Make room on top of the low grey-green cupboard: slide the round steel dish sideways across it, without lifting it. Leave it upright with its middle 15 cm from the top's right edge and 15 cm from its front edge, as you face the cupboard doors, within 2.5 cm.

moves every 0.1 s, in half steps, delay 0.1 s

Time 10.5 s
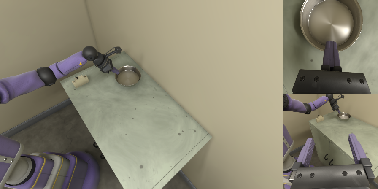C557 R447598229504507600599487497068e400628179 L477650377556582515526500403000e401628350

L533500494
L549504493
L557510494
L547526493
L529542491
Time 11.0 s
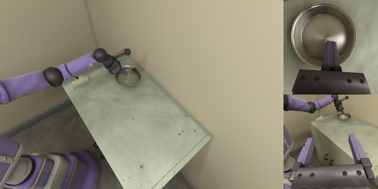C557 R447598229504507600599487497068e400628179 L491655376556582515525500403000e413624345

L512542483
L505532476
L503518468
L502506462
L502498464
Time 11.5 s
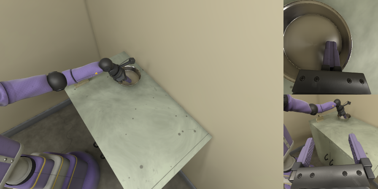C557 R447598229504507600599487497068e400628179 L494662369556582515526500403000e414627342

L504496466500502498500e506512485
L504494464500504498500e508512485
L505494458
L508496449500506498500
L509496437498510498500
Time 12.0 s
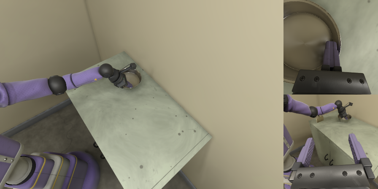C557 R447598229504507600599487497068e400628179 L496661358558581513522500402000e414631339

L512498425498510498500
L515498417500510496500e510508481
L516498413500512498500
L513498415498512498500
L513498415498512498500
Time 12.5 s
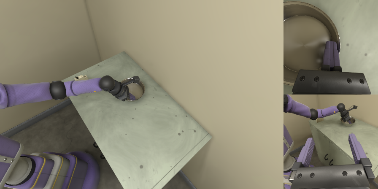C557 R447598229504507600599487497068e400628179 L501661336560579507512500401000e416634334

L515498415500512496500e521500478
L515496415498512496500
L513496417498510498500e523496472
L515496415500510498500e526492469
L515496415500512496500e528488469
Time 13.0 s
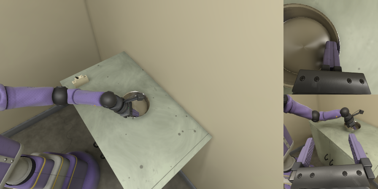C557 R447598229504507600599487497068e400628179 L506660313563578501502500400000e421634327

L515498415498512496500e528488467
L513498415498512498500e530486463
L513498415500512498500e531484459
L515496417500512496500e529480457
L515496419498512496500e529478455
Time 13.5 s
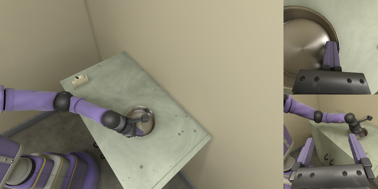C557 R447598229504507600599487497068e400628179 L510660292564576495492500400000e428630318

L513496419498510498500e530474451
L513498421498510498500e528472447
L512498425500510498500e522470444
L509496437500510498500e518474446
L506496448500508498500e511478451
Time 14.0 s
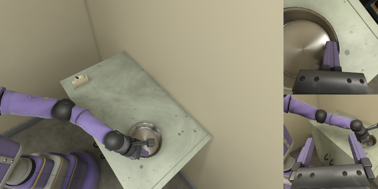C557 R447598228504507600599487497068e400628179 L515660270565575488482500402000e435623305

L502498462498506498500e509480459
L501498474498504498500e505484468
L497496488
hold
hold
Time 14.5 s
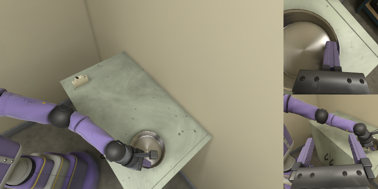C557 R447598228504507600599487497068e400628179 L516660265566574486480500402000e436621300

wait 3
L492498503
L491498505
L491496505
hold
L494498503
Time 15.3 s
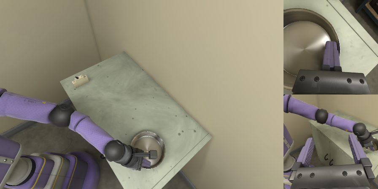C557 R447598228504507600599487497068e400628179 L516660265566574486480500402000e436621301

hold
L493496505
L493484513
L489466523500500500540
L485440529500500500540
L479420526500500500540
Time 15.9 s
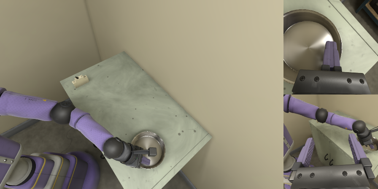C557 R447598228504507600599487497068e400628179 L514653269566574486480500402018e436620307

L468408519500500500540
L458406514500500500536
L451420511
L449436508
L457456509
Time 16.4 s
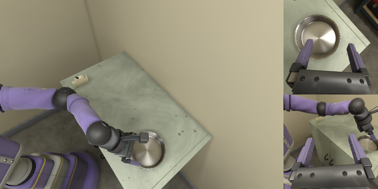C557 R447598228504507600599487497068e400628179 L505632272566574487480500402068e436615317

L469474507
L483486504
hold
hold
hold
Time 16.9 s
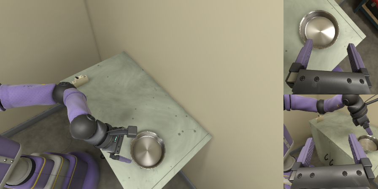C557 R447598228504507600599487497068e400628179 L499627273566574487480500402068e435614320

hold
hold
L498500500
hold
hold
L498498502
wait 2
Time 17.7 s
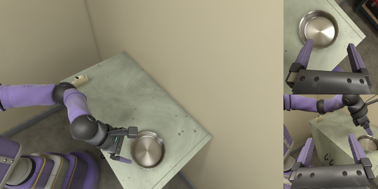C557 R447598228504507600599487497068e400628179 L500627273566574487480500402068e435614319

hold
hold
hold
hold
hold
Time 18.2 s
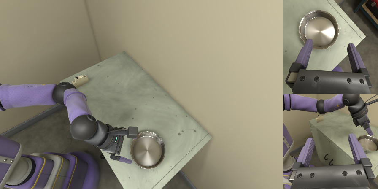C557 R447598228504507600599487497068e400628179 L500627273566574487480500402068e435614319

done
